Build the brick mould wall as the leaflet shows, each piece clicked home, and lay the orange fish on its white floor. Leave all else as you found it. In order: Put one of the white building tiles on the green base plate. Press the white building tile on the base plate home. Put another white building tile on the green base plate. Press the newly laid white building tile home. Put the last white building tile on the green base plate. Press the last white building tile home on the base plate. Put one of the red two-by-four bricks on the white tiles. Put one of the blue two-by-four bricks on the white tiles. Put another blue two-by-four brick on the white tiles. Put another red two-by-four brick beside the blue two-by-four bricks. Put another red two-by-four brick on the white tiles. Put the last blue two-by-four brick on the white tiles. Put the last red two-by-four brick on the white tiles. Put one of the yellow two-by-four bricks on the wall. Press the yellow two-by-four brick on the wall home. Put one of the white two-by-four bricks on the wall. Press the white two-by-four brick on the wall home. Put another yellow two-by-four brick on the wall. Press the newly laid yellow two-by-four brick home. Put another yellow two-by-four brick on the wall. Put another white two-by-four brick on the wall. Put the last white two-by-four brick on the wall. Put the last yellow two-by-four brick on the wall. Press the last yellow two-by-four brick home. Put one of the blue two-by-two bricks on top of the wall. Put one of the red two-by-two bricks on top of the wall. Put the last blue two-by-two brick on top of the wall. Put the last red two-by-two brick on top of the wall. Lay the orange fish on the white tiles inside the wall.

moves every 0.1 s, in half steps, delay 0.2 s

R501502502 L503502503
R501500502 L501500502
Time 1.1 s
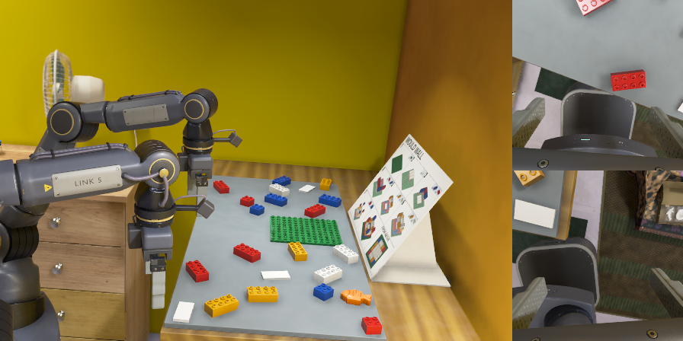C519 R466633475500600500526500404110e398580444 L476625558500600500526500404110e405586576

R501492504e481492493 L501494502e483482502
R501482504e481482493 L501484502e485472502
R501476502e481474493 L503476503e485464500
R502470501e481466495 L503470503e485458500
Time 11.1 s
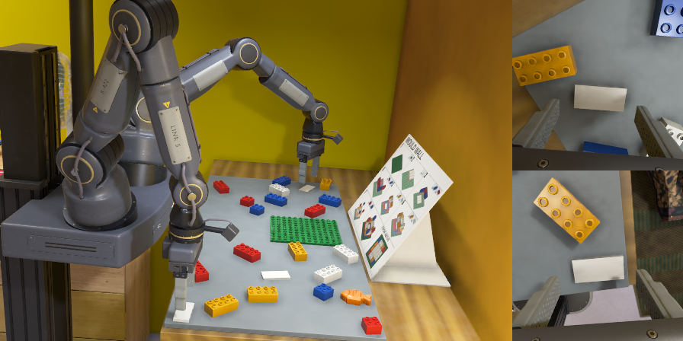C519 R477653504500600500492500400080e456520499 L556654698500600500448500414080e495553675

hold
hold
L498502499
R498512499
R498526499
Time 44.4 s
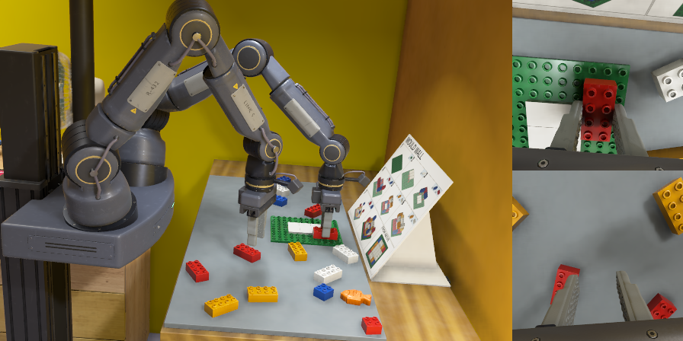C519 R512643554500600500463500407039e473523527 L559657600500600500498500400031e503547619

L498516501
L498518501
L498522501
R500502500
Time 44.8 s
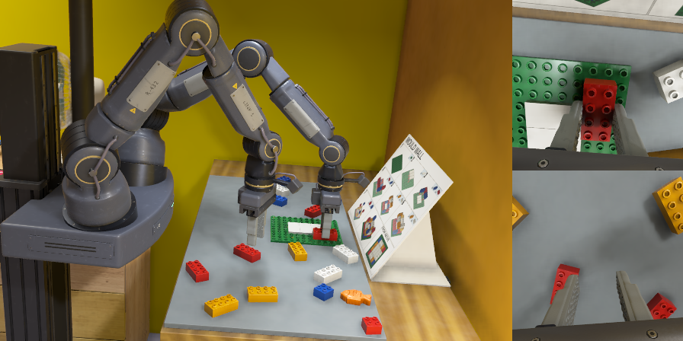C519 R512643554500600500463500407039e473523527 L559658600500600500498500400031e503548619

hold
hold
L498508501
L498502501500500500510
L498500501
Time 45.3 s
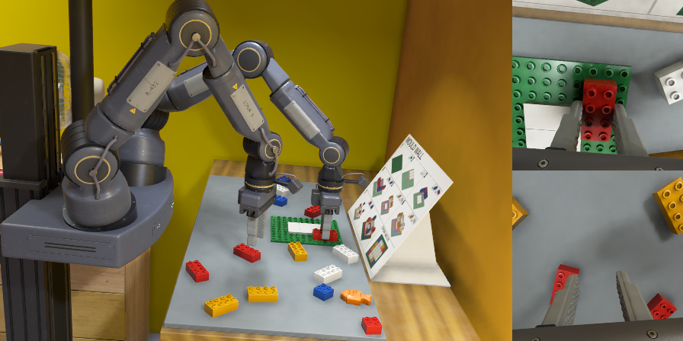C519 R512643554500600500463500407039e473523527 L559658600500600500498500400031e503548619

hold
L498500499
hold
hold
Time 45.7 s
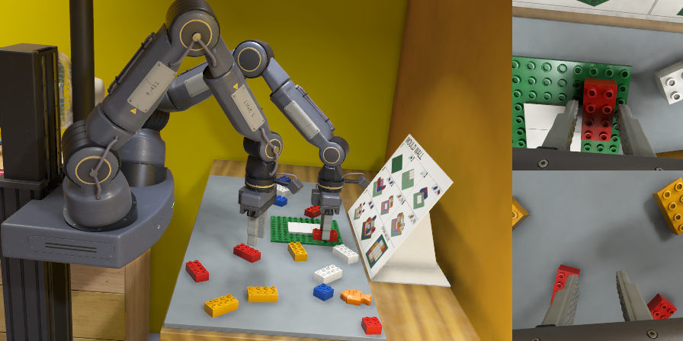C519 R512643554500600500463500407039e473523527 L559658601500600500498500400041e503548619

hold
L498478501
L496458507500500500507
L483452531500508500500
L470460558500516500500
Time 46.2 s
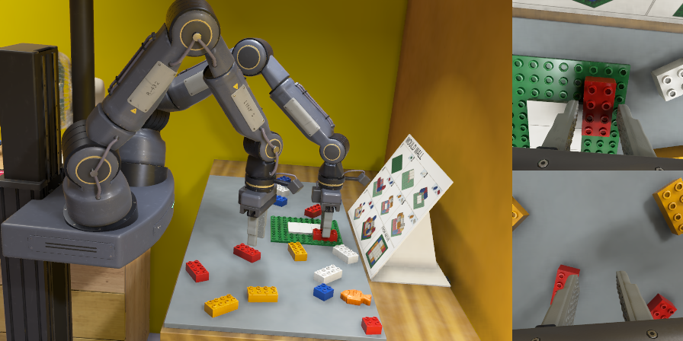C519 R512643554500600500463500407039e473523527 L559655601500600500498500400041e503547619

L459476582500520500500
L454492593502524501500
L453498597500526500500
L452500601500526500500
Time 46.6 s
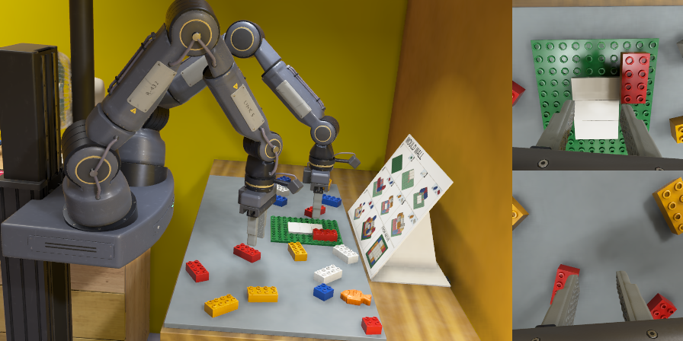C519 R512643554500600500463500407039e473523527 L552648615500600500486500401048e497537628

L450502598500526500500
L451502596502526501500
L450500598502526501500
L451502596500524500500
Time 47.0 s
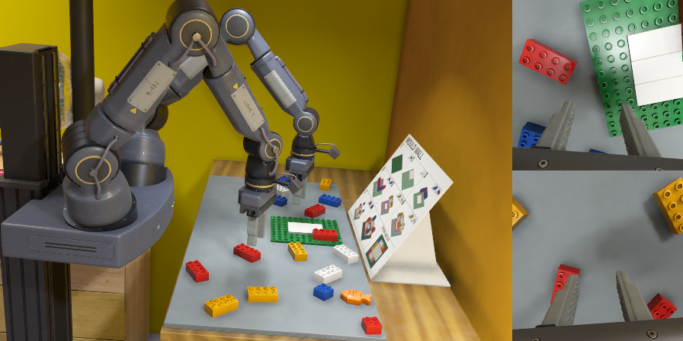C519 R512643554500600500463500407039e473523527 L542648636500600500466500406048e491531643

L454506593500524500500
L458512586502522501500
L470524558502516501500
L484532529500508500500
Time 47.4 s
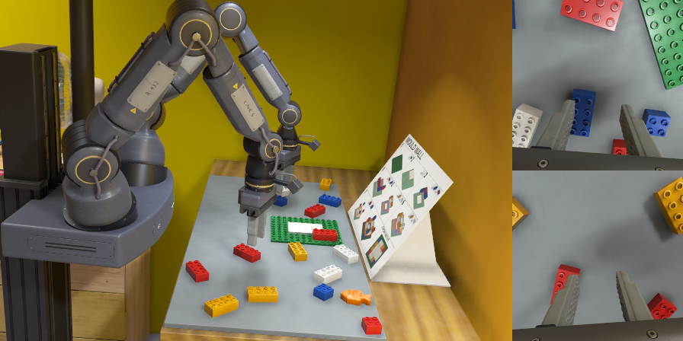C519 R512643554500600500463500407039e473523527 L532648658500600500449500414048e484529657

L491524510
L498508501
hold
hold
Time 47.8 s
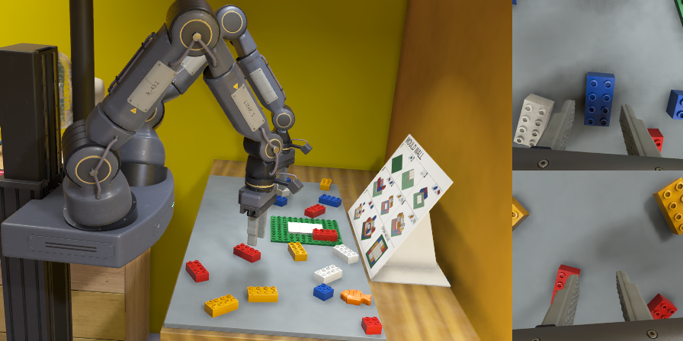C519 R512643554500600500463500407039e473523527 L528653664500600500444500417048e484531662

hold
hold
hold
L499500498
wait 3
L499514498
L499528498
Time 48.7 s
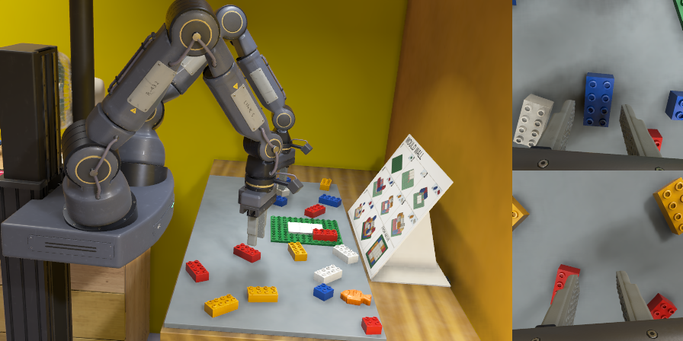C519 R512643554500600500463500407039e473523527 L529653664500600500444500417048e484531662

L498532499
L498526499500500500470
L498516499
L498510499
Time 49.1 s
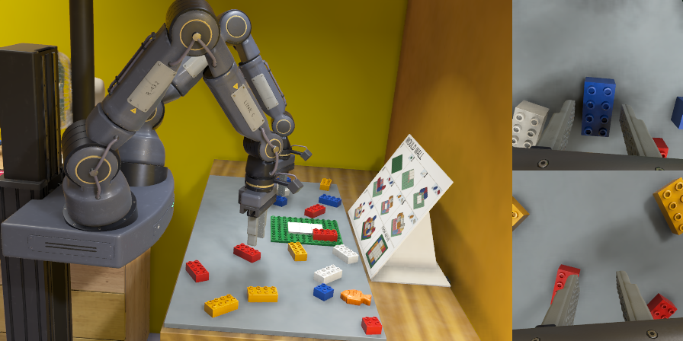C519 R512643554500600500463500407039e473523527 L529658663500600500444500417048e487533662

hold
L498502499
hold
hold
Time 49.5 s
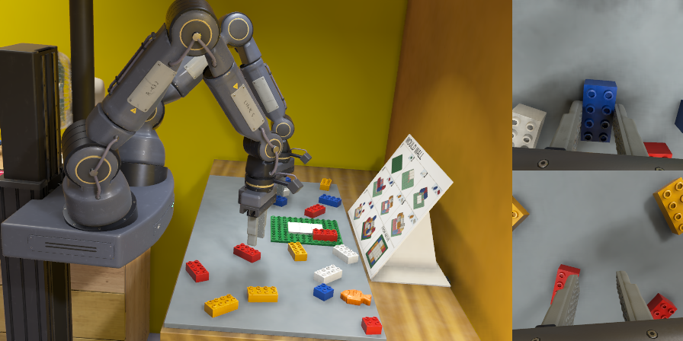C519 R512643554500600500463500407039e473523527 L528660664500600500444500417031e488535662

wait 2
L499482496
L501462488501498498500
L505454466501492498500
L510458441500484500500
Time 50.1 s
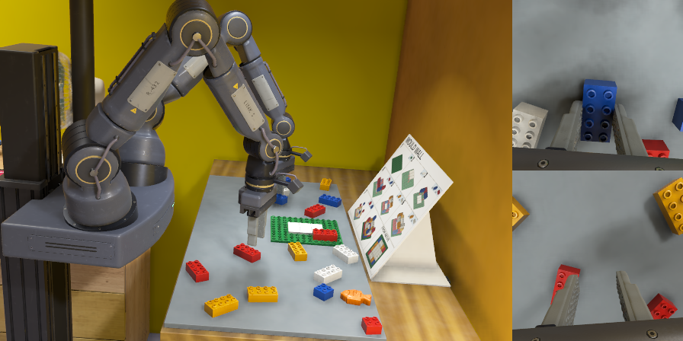C519 R512643554500600500463500407039e473523527 L529657663500600500444500417031e487534662

L515474421499480502500
L517490407499478502500
L519498401500476500500
L519500401501476498500
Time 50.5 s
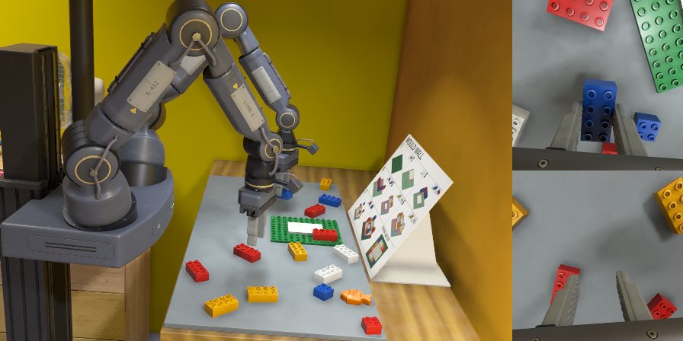C519 R512643554500600500463500407039e473523527 L532650649500600500455500411031e485529655

L519500399500474500500
L518502403500474500500
L518502403498476499500
L519502399498476499500
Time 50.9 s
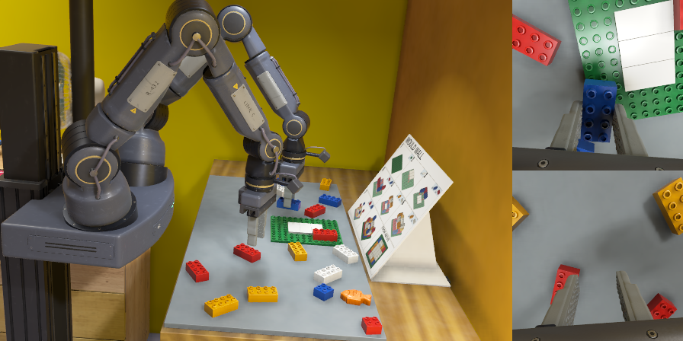C519 R512643554500600500463500407039e473523527 L536650628500600500473500404031e489529640

L519502406500476500500
L517504414500478500500
L512508435499484498500
L507512460499490498500
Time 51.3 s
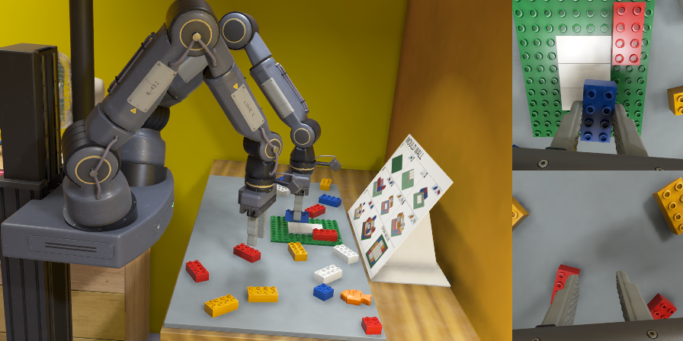C519 R512643554500600500463500407039e473523527 L541650606499600500491500400031e492532626

L503510482
L499504496500498500500
hold
hold
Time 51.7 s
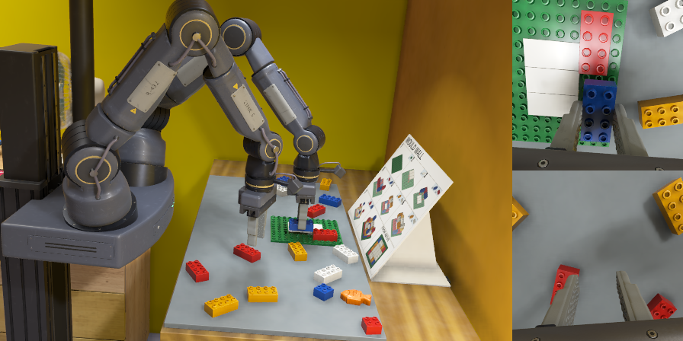C519 R512643554500600500463500407039e473523527 L542652599500600500498500400031e494535618

hold
hold
L499502502
hold
L498502501
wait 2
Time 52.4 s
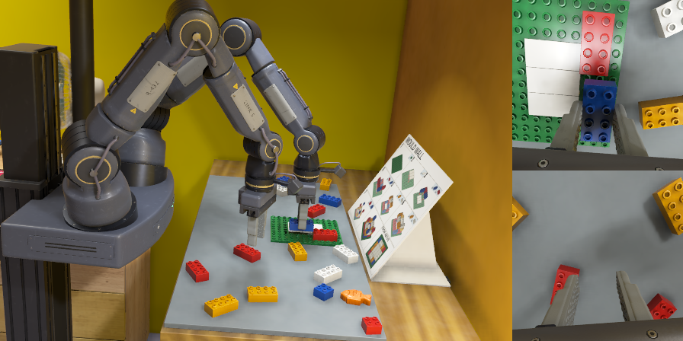C519 R512643554500600500463500407039e473523527 L543652599500600500498500400031e494535618

hold
L499508502
L500516506
L500520506
L500520506
L500518506
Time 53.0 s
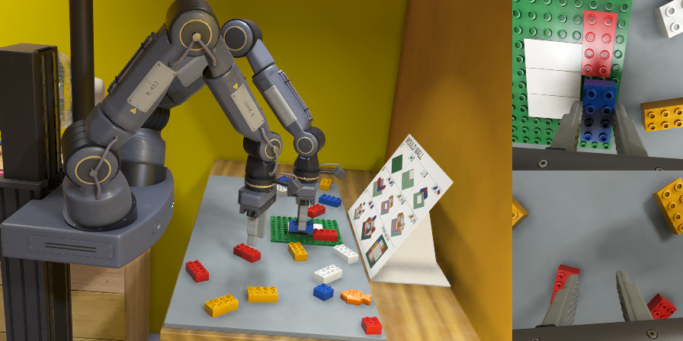C519 R512643554500600500463500407039e473523527 L543653600500600500498500400031e495536618

L501514504
L499514502
L499514502
L499516502
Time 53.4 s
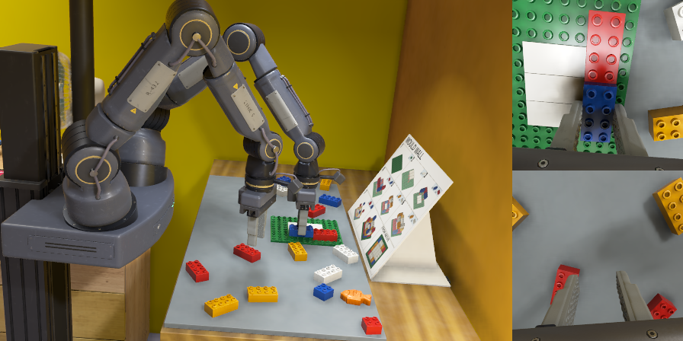C519 R512643554500600500463500407039e473523527 L543657601500600500498500400031e496538618

L499520502
L499522502
hold
hold
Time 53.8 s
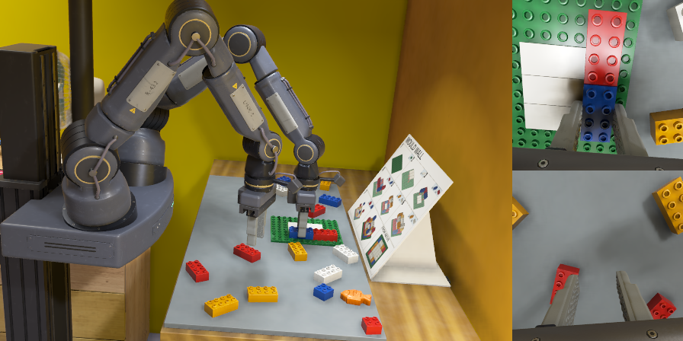C519 R512643554500600500463500407039e473523527 L543658601500600500498500400031e497540618

L498508501
L498502501500500500510
L498500501
hold
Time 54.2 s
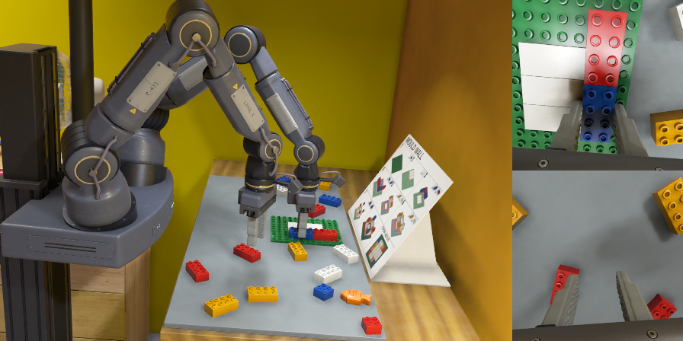C519 R512644554500600500463500407039e473523527 L543659601500600500498500400031e497540618

hold
hold
hold
hold
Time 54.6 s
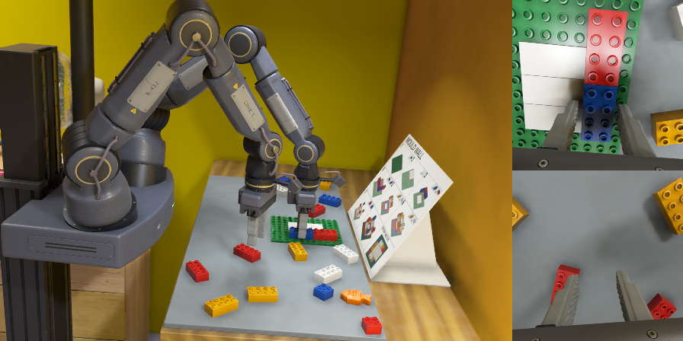C519 R512643554500600500463500407039e473523527 L543658601500600500498500400041e497539618

hold
L500478500
L499456502500502500507
L503446511500504500500
L509450527500506500500e480474519
L522468556500512500500
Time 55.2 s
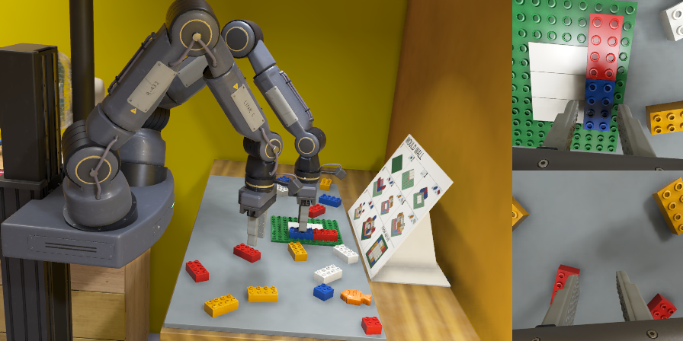C519 R512643554500600500463500407039e473523527 L543652601500600500497500400041e495536620

L532488581500518500500
L537498599500520500500
L537502599500520500500
L539502600500522500500
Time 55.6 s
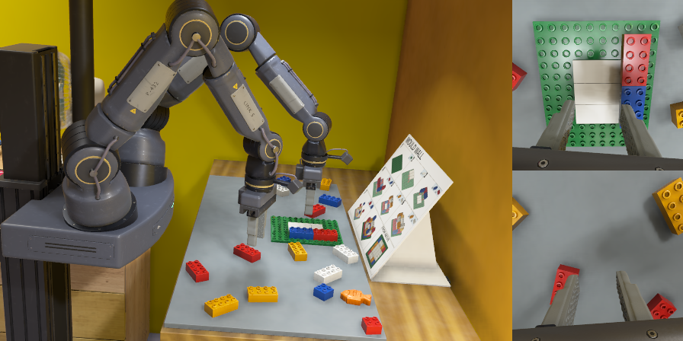C519 R512643554500600500463500407039e473523527 L549646615500600500487500401048e494533628

L541502600500522500500
L539502600501522498500
L538502597501522498500
L538500597500522500500
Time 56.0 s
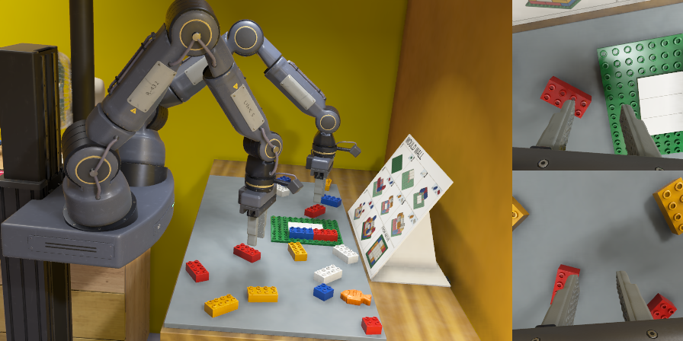C519 R512643554500600500463500407039e473523527 L558646638500600499471499404048e497538641

L539502600502522501500
L537510591502520499500
L532520581501518498500
L520532555500512500500
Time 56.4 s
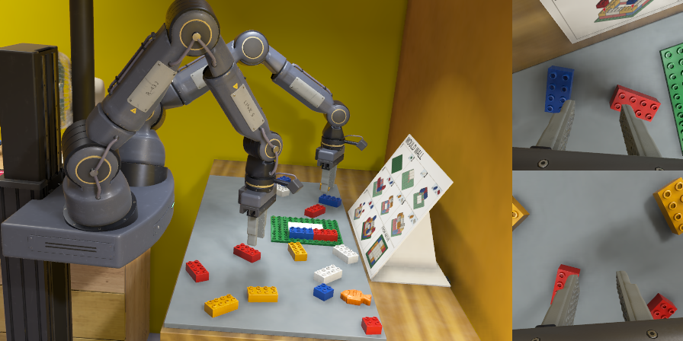C519 R512643554500600500463500407039e473523527 L567646659500600500455500411048e500546653

L508538523
L501526504501502498500
hold
hold
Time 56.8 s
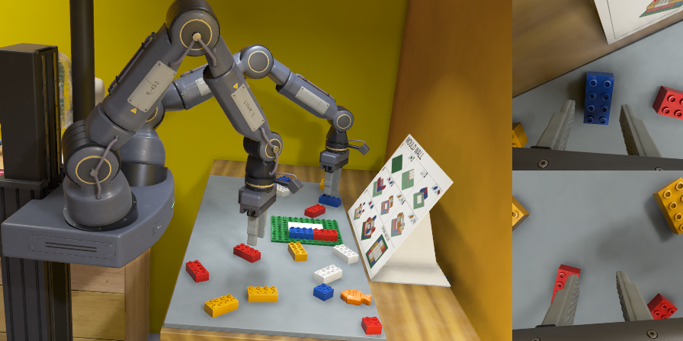C519 R512643554500600500463500407039e473523527 L571653670499600500448499414048e504555659

hold
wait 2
L499500498
L499500496
hold
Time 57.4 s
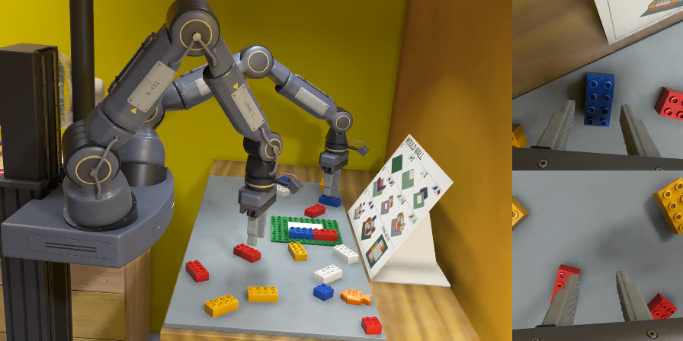C519 R512643554500600500463500407039e473523527 L571653670500600500448500415048e504556659

hold
hold
L496512499
L496526499
L498530499
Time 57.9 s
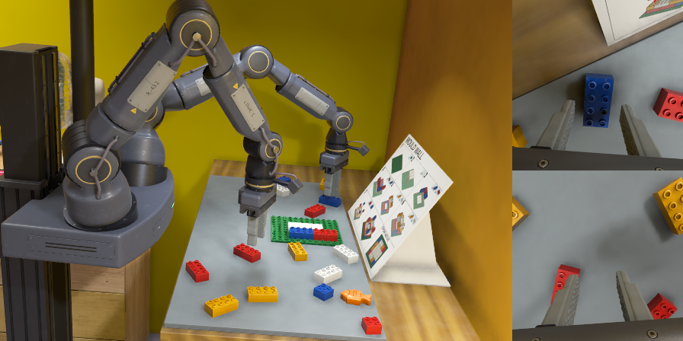C519 R512643554500600500463500407039e473523527 L571653669500600500448500415048e504556659

L500524500500500500470
L499516498
L498508499
L498504499
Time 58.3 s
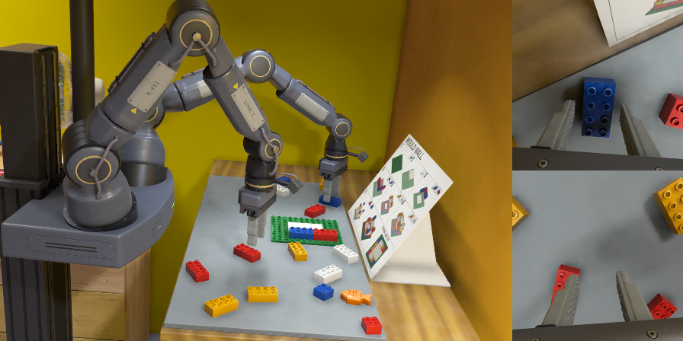C519 R512643554500600500463500407039e473523527 L571659669500600500448500415048e506559659

hold
hold
hold
hold
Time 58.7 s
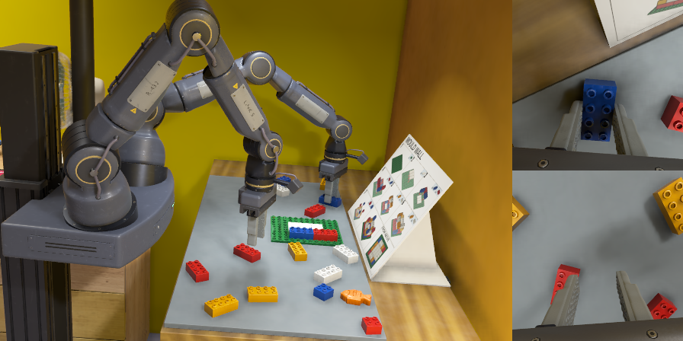C519 R512643554500600500463500407039e473523527 L571660669500600500448500414031e506560659

L497482495
L495462488500504500500
L493452465500518500500
L492456438500534500500
L490472416502544501500
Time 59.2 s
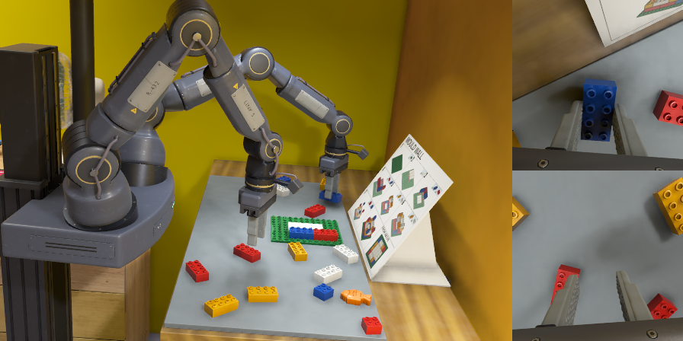C519 R512643554500600500463500407039e473523527 L571654667500600500446500416031e505557659

L487486403500550500500
L487498397500554500500
L487500397500556500500
L487500395500556500500
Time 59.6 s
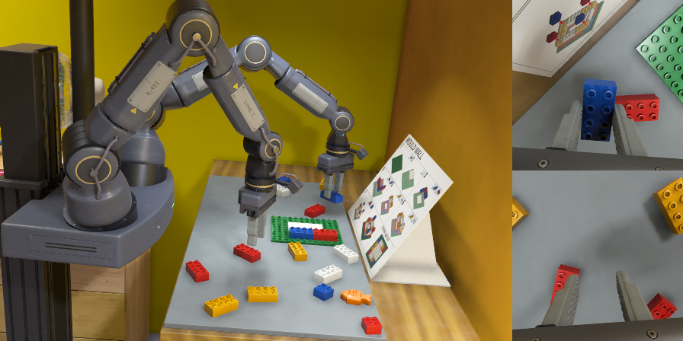C519 R512643554500600500463500407039e473523527 L569649649500600500420500439031e503549653

L487500395500554500500
L488502401498550499500
L487504409498548499500
L491510433500536500500
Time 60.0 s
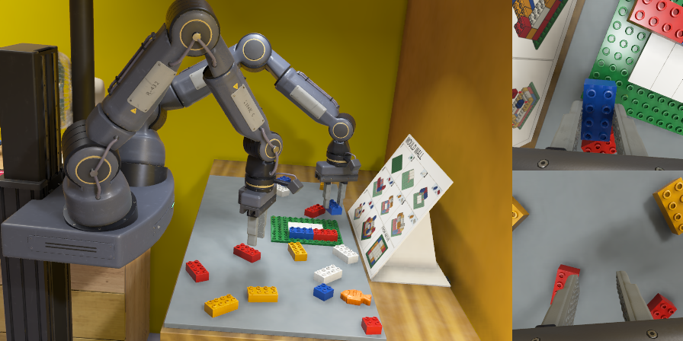C519 R512643554500600500463500407039e473523527 L566649626500600500403500477031e503547644

L495514459500522500500
L495510480
hold
L498500499500500500500
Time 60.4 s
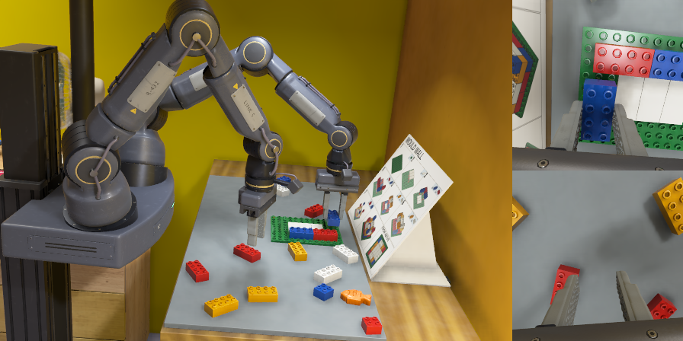C519 R512643554500600500463500407039e473523527 L565651613500600500400500501031e505549638

hold
hold
L496508501
L494516500501502498500
L494520500
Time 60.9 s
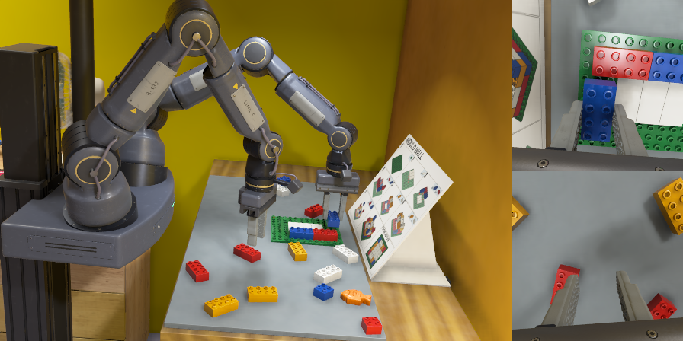C519 R512643554500600500463500407039e473523527 L565651613500600500400500501031e505549638

L492520498
L492518498
L494516498
L496514499
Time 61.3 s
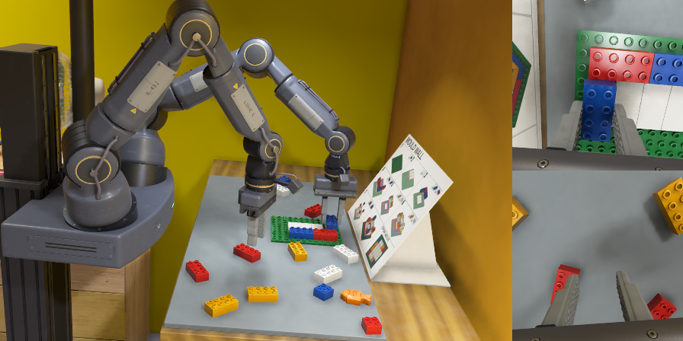C519 R512643554500600500463500407039e473523527 L564655612500600500400500502031e506550638

L498512501
L498512501
L498516501
L498520501
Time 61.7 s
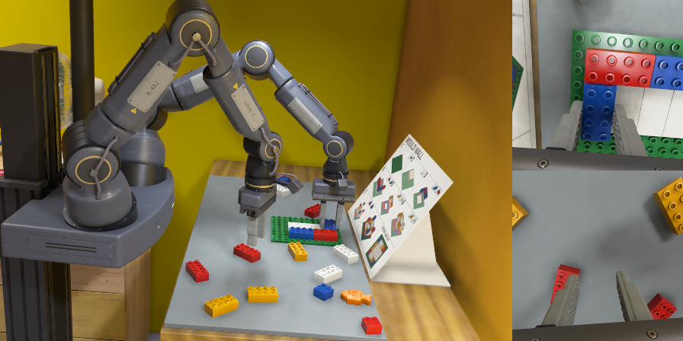C519 R512643554500600500463500407039e473523527 L563657612500600500400500502031e506551637

L498522501
hold
hold
hold
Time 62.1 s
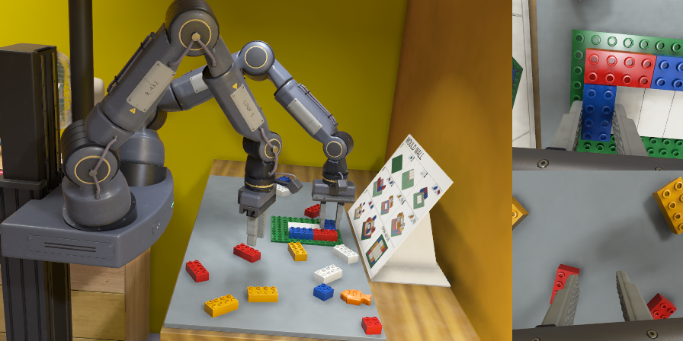C519 R512643554500600500463500407039e473523527 L563658612501600500400501502031e507552637

L498508501
L498502501500500500510
L498500501
hold
hold
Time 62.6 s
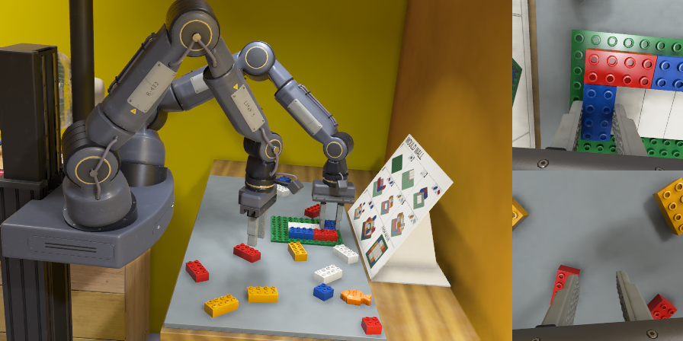C519 R512643554500600500463500407039e473523527 L563658612500600500400500502031e507552637

L498498499
hold
hold
hold
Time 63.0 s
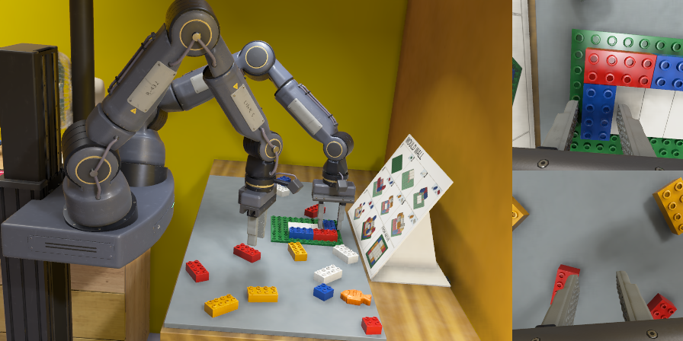C519 R512643554500600500463500407039e473523527 L563658612500600500400500502041e507552637

hold
hold
L499502502
hold
L498502501
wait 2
L498484499
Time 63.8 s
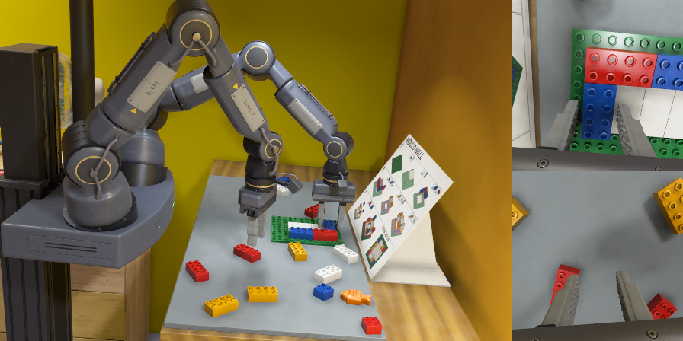C519 R512643554500600500463500407039e473523527 L563658613500600500400500502041e507552638

L497468503500496500539
L493468527500480500500
L488480553500462500500
L485490569500450500500
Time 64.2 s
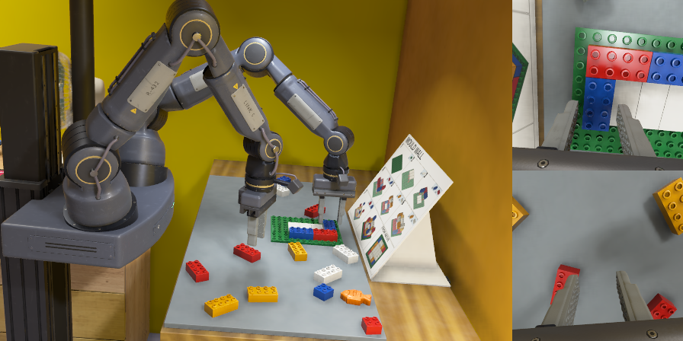C519 R512643554500600500463500407039e473523527 L563653613500600500400500499041e505550638

L485496569500446500500
L485500571500446500500
L484502572500446500500
L484502572500446500500
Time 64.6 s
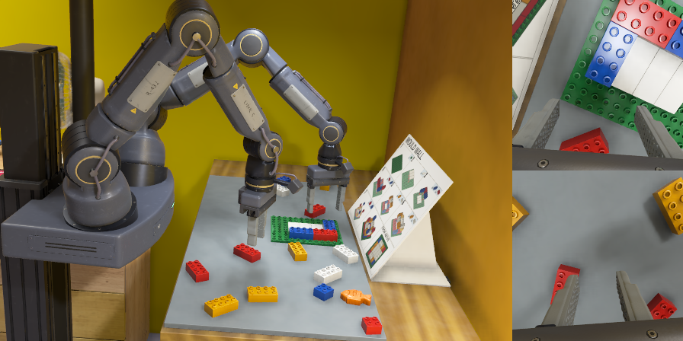C519 R512643554500600500463500407039e473523527 L561651628500600500407500462080e502544643

L485504569500450500500
L489508549500464500500
L492512531500476500500
L496510515500488500500
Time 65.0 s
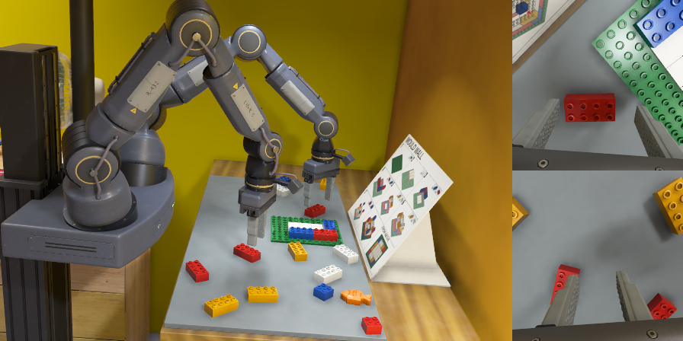C519 R512643554500600500463500407039e473523527 L558652643500600500429500430080e499542649

hold
hold
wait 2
L499514498
L499526498
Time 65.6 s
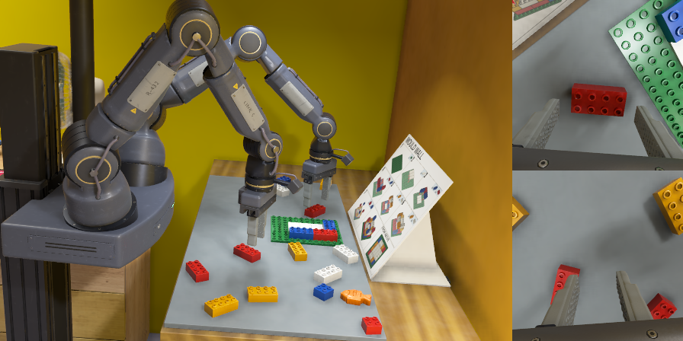C519 R512643554500600500463500407039e473523527 L557653646500600500434500425080e499543650

L499530498
L498524499500500500471
L498518499
L498510499
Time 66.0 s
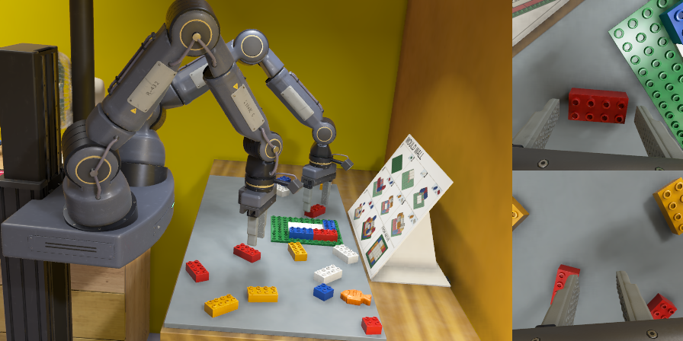C519 R512643554500600500463500407039e473523527 L557658646500600500434500425080e501545650

hold
hold
hold
hold
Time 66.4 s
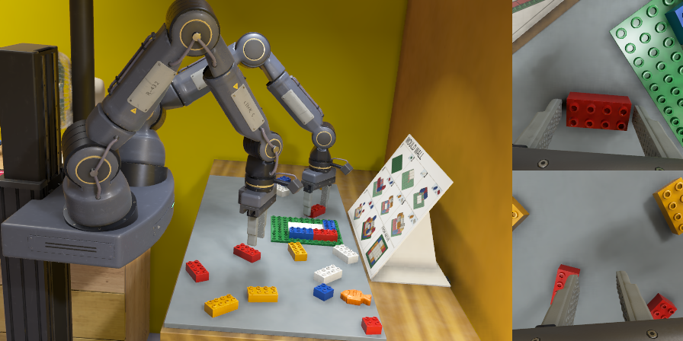C519 R512643554500600500463500407039e473523527 L557660646500600500434500425068e502547650

hold
hold
R493508519500512500509 L499480496500504500500
R487516540500526500500 L500460492500510500500
R483524562500538500500 L502454476500528500500
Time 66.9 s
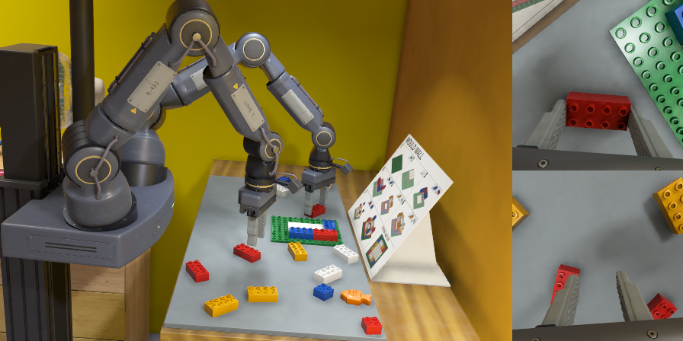C519 R512644554500600500461500408039e473523527 L557660646500600500434500425063e502547650

R481534571500546500500 L502460461500548500500
R484540558500536500500 L504474454500560500500
R492538529501518498500 L503492451500562500500
R495524511501508498500 L504500447500562500500
